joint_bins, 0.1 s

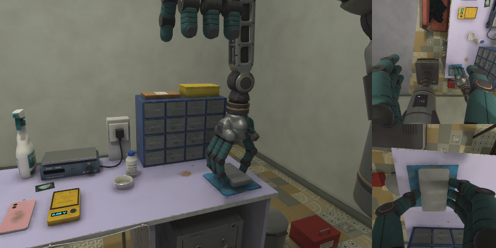R joints 15 50 -25 126 -23 -5 -11, 415 -423 807, 1 0 -100, 100 7 1, 80, tips 0 -55 232, 37 53 234, 0 53 235, -37 53 234. L joints -38 51 -15 64 -6 76 120, 738 -149 1300, 0 0 -100, 0 -100 0, 202, tips 0 120 232, 37 -117 234, 0 -117 234, -37 -117 234. Torso joints 241. Camera 925 338 1257, -36 -89 -29, -93 37 3

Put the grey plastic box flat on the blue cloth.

128 130 128 127 128 126 128 82 128 128 128 128 128 128 128 128 128 128 128 128 128 128 128 128 128 128 128 255 128 128 128 128 128 128 128 128 128 128 128 128 128
